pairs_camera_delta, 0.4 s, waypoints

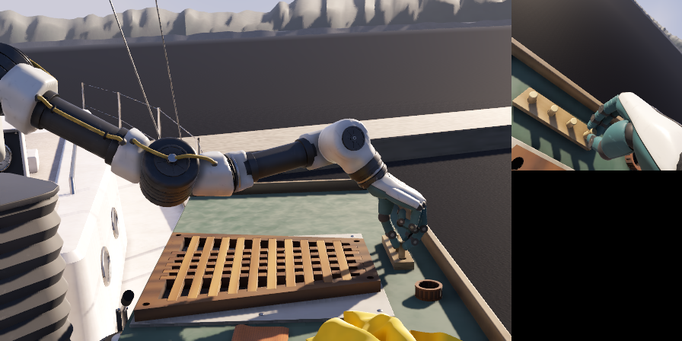R 271 131 1210, 5 98 22, 100 -4 -4, 3, tips 16 36 124, 24 55 125, 7 53 125, -10 41 57, -22 41 52. Base. Camera 448, -5 -98 -21

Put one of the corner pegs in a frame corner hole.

position x=-44 y=-41 z=+36 rotation rx=+1.3 ry=-17.4 rz=-3.7 grip=-3 thumb thumb_x=+1 thumb_y=+8 thumb_z=-2 index index_x=-1 index_y=-5 index_z=-2 middle middle_x=+0 middle_y=-4 middle_z=-2 ring ring_x=-1 ring_y=+1 ring_z=-1 little little_x=+0 little_y=+1 little_z=-1 | base forward=+0 left=+0 turn_left=+0.0
